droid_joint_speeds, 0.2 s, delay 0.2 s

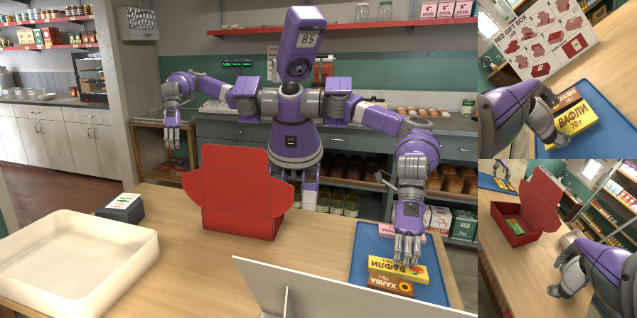R joints 89 120 -56 126 113 -50 -14, 352 -407 222, 1 -1 -100, 94 34 1, 37, tips 15 21 125, 21 73 125, 4 73 125, -13 73 121. L joints 100 58 -74 76 71 -50 15, 642 357 65, 0 0 -100, -99 10 0, 65, tips 15 -7 124, 21 -87 126, 3 -87 125, -13 -87 121. Torso joints 381. Base. Camera 1398 163 580, -90 -27 -34, -28 96 -3

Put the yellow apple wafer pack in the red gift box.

[0.00, 0.00, 0.00, 0.00, 0.00, 0.00, 0.00, 0.62, 0.000, 0.000, 0.000, 0.000, 0.000, 0.000, 0.000, 0.000, 0.000, 0.000, 0.000, 0.000, -0.11, -0.03, 0.05, -0.27, 0.22, 0.15, -0.43, 0.31, 0.000, 0.000, 0.000, 0.000, 0.000, 0.000, 0.000, 0.000, 0.000, 0.000, 0.000, 0.000, 0.000, 0.000, 0.000, 0.00]
